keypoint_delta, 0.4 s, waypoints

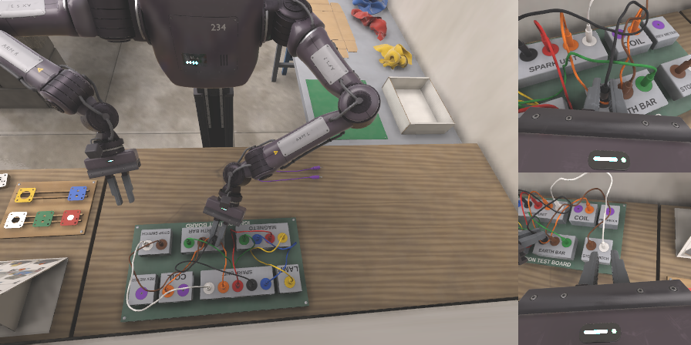R -289 658 281, 20 71 -68, -96 0 -29, 18. L -61 786 213, -28 60 -75, -94 -1 35, 12. Base. Camera 1722, 8 87 49, 100 -9 0

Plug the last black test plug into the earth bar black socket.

R500500500 L500502500510499496489499503 B500500500
